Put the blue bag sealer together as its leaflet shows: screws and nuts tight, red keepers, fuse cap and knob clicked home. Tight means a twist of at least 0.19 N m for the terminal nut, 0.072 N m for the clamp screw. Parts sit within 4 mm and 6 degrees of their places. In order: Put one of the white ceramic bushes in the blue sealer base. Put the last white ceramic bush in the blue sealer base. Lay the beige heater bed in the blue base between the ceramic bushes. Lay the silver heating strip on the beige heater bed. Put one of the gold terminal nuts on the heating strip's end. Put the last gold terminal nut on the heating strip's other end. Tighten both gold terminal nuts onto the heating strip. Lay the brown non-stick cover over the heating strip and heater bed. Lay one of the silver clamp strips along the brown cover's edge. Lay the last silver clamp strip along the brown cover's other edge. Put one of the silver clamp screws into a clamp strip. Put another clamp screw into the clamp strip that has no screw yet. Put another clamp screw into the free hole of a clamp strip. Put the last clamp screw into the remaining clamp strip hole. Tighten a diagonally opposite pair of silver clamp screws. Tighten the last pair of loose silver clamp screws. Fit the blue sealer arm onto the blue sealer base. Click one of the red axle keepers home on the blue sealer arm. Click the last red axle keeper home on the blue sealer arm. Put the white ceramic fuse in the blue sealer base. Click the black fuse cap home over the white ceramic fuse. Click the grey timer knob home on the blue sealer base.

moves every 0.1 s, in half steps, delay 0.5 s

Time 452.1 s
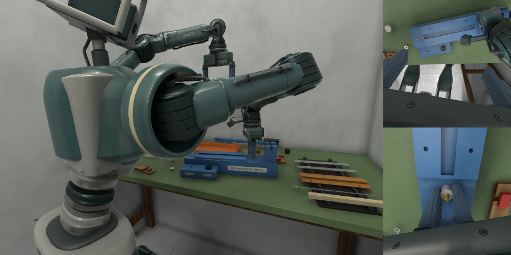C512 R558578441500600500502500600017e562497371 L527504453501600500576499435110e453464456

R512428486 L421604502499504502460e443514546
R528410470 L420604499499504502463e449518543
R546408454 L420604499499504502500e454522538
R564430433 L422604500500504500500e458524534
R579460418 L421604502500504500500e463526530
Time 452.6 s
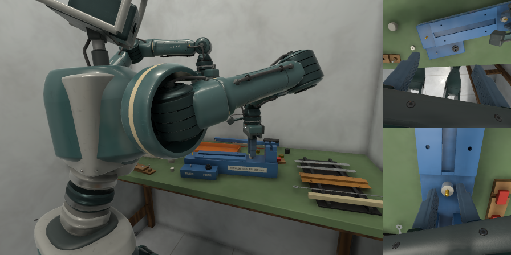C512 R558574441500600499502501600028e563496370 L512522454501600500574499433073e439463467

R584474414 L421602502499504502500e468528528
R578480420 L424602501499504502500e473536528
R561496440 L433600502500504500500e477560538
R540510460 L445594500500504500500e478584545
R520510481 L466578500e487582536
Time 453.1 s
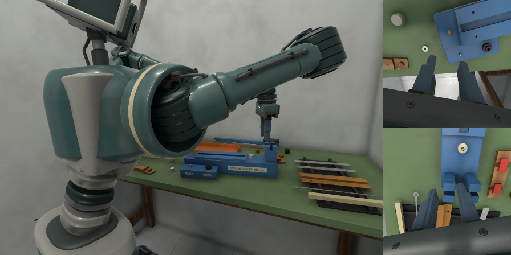C512 R570554428500600500502500600028e564487357 L490551454501600500572499430032e426468478

R506506494 L484558500e494564524
R501502498 L495530502
L499510502
hold
hold
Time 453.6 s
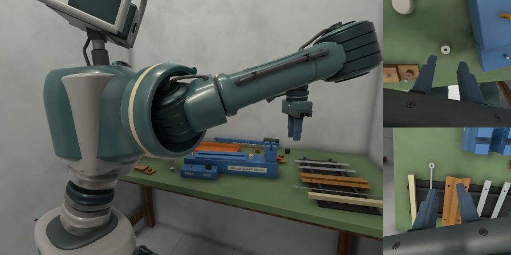C512 R586552412500600500502500600028e566489340 L473578455500600500569500428032e418482488

L502512501
L504526500
L505532498
L507530499500498500500e511530504
L504528500e503536506
L500524500e499532506
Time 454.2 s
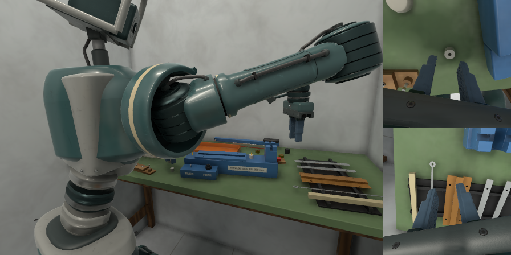C512 R586552412500600499502501600028e566490340 L472583455500600500569500428032e418490491

L500516500e501520503
L500510500
hold
hold
hold
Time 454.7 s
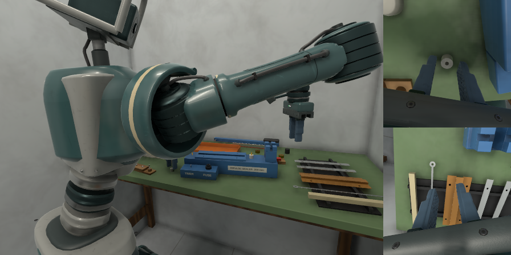C512 R586552412500600499502501600028e566490340 L473591455500600500570500428032e420497492

L500500500500500500468
hold
hold
hold
hold
hold
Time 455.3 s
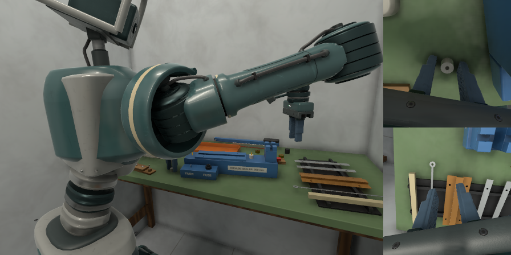C512 R586552412500600499502501600028e566490340 L473594455500600500570500428032e420500492

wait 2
L500492500
L502480501502498501500
L508456502503484499500
L517432502500464500500
L529412505500438500500
L539406508500414500500e503448486
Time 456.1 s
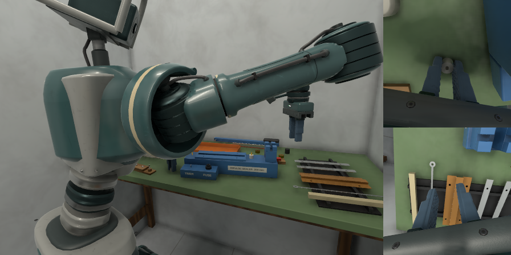C512 R586552412500600499502501600028e566490340 L473594455500600500570500428017e420500492

L544426508500400500500e516454484
L548450508501394498500e525468484
L548468508501392498500e531478485
L548474508500392500500e535478483
L545486506500398500500e534484484
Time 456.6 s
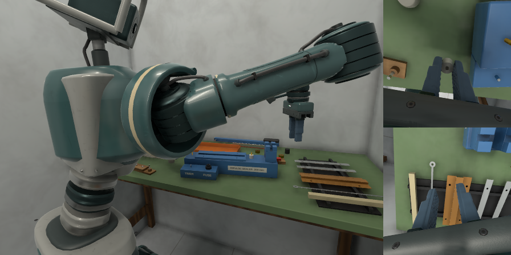C512 R586552412500600499502501600028e566490340 L478577456500600501590500457017e419493491

L542498507501408498500e534490484
L533512507501428498500
L520522504501450498500
L511518501500474500500
hold
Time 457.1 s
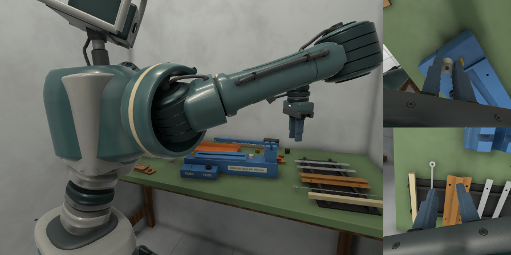C512 R586552412501600499502501600028e566489340 L489565458500600500590500543017e425483487

hold
hold
L499506502
L500512500499500497500
L500512500
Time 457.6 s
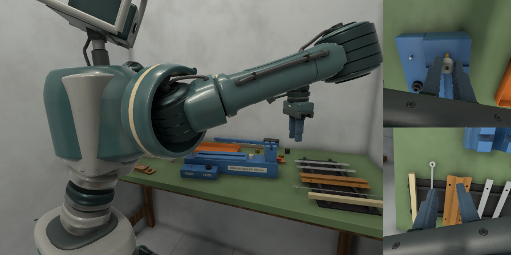C512 R586552412500600499502501600028e566490340 L496568459500600500551500586017e432483484

L498510499
L498510499
L500510500
hold
hold
hold
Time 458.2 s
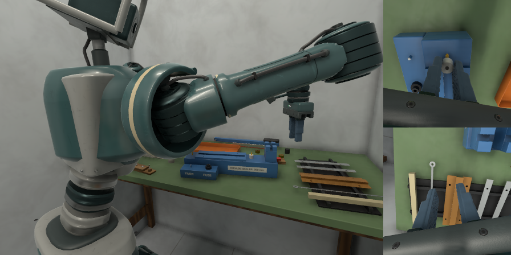C512 R586552412500600499502501600028e566490340 L497570459501600500551499586017e432484485

L500510500
L500518500
L500522500
L500520500
L500516500
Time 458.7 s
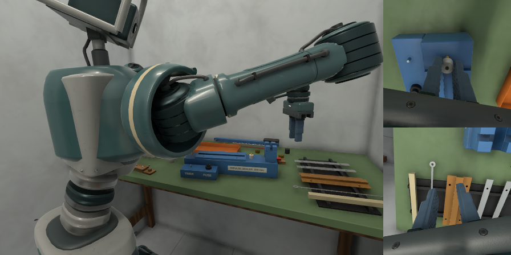C512 R586552412500600499502501600028e566490340 L496572459501600500551499586017e433485485

L500510500
hold
hold
hold
R518506480500506500500 L500502500500500500511
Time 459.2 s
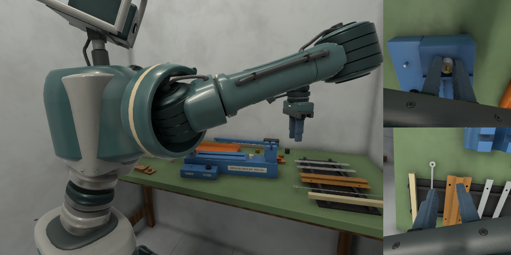C512 R586552412500600499502501600028e566490340 L496576459501600500551500586017e434488485

R538516457500510500500 L500500500
R550536438500514500500 L500488500
R556552432500518500500e501524457 L497472501
R559562430500518500500e501526462 L483456506
R560562428500518500500 L463444514
R561564426500518500500 L432440524499500502500e419464510
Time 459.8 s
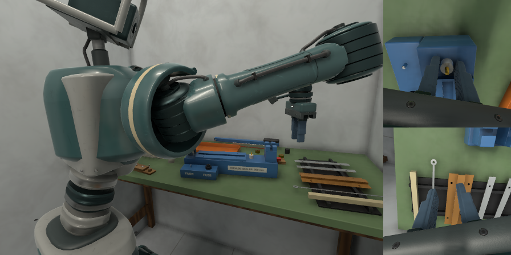C512 R589553409501600499505501600028e567490339 L496577459501600500551499586027e434488485

R559562430500518500500e500540470 L408442534e391468511
R555558434500518500500e500536479 L395444538e374480508
R548554442501514498500 L393446537e369492501
R533546461501510498500 L398450535501500503500e376502493
R520538477 L409458532e388512488
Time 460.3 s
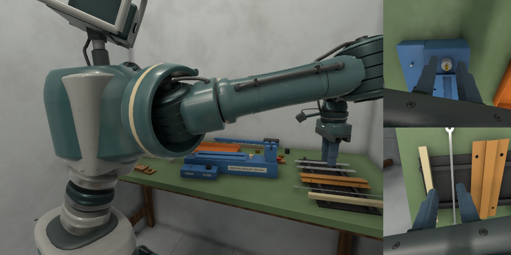C512 R604568390500600499521501598028e567497328 L491567461501600500551499586028e428483486

R509522491498502499500 L428476527e414518489
L448496519e443518491
L474504511
L492502502
R501500498
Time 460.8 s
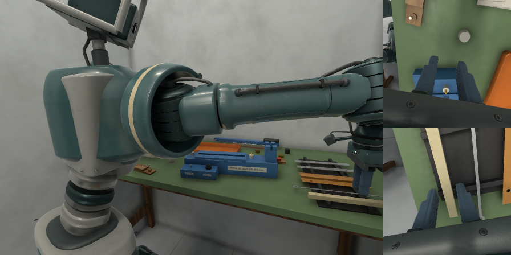C512 R616582375500600499533501594028e567505323 L463552470501600500551499586028e395479487

hold
hold
hold
R502508501
R502518501
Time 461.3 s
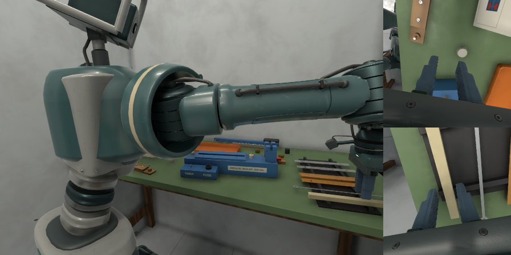C512 R617584375500600499534501594028e567506324 L454551474500600500551500586028e381483485

R502520501
R500516500
R499512502
R499508502
hold
hold
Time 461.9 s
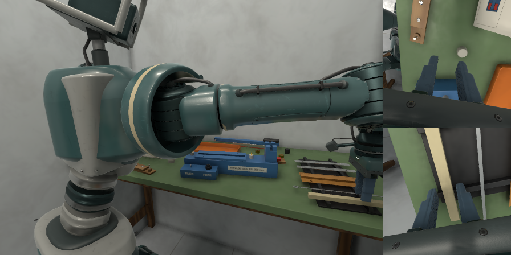C512 R617586374500600499534501594028e567507324 L454551474500600500551500586028e381483485

hold
R500500500500502500472
hold
hold
hold
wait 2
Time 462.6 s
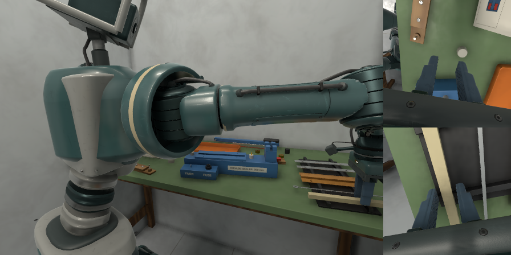C512 R617589375500600499534501594028e568508325 L454551474500600500551500586028e381483485

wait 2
R500492500
R496482503
R480466516
R460454535502498501500
R437448557
R417450573500498500500e500472509
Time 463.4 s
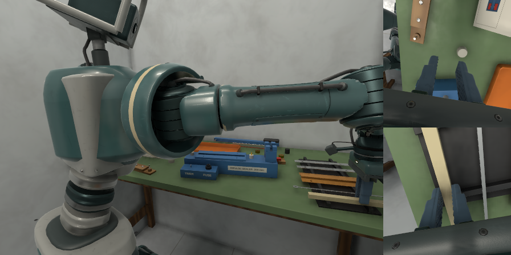C512 R617589375500600499534501594015e568508325 L454551474500600500551500586028e381483485

R408452580
R408452580500498500500
R407452581 L500500500
R407452581499498502500e502466554
R407452581499496502500
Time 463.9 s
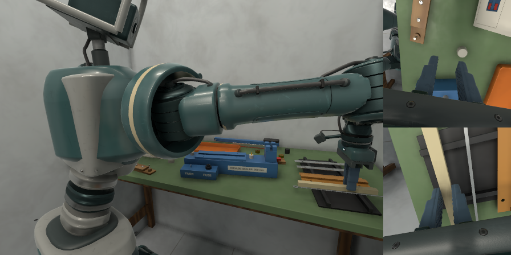C512 R609579382500600500534500594015e567504323 L454551474500600500551500586028e381483485

R408452580
R410452581502498501500
R409454582
R406462583500498500500e483466584
R404478584e478470590
